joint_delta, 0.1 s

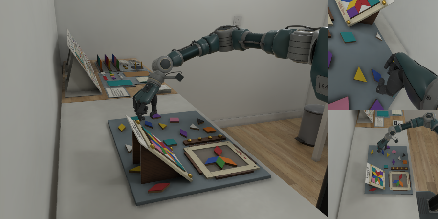R joints 87 73 -105 85 112 -39 -35, 562 -376 861, 1 0 -100, 83 56 1, 19, tips 17 23 106, 17 70 107, 6 44 74, -10 40 66, -21 39 60. Torso joints 663. Base. Camera 812 570 1287, -30 -88 -37, -95 31 2

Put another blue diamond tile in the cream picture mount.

R483499501495506514488501i500500500m500500499l500500500 B500500500
